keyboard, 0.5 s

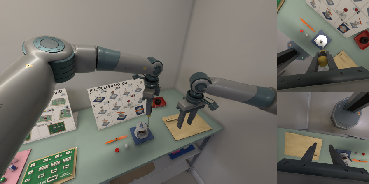R 249 479 384, 0 100 0, -93 0 -36, 56. L 60 436 443, 0 100 0, 31 0 95, 29. Base. Camera 667, 0 57 82, 100 0 0

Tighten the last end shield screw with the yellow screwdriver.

L> d1 r1 w1 e63 x10
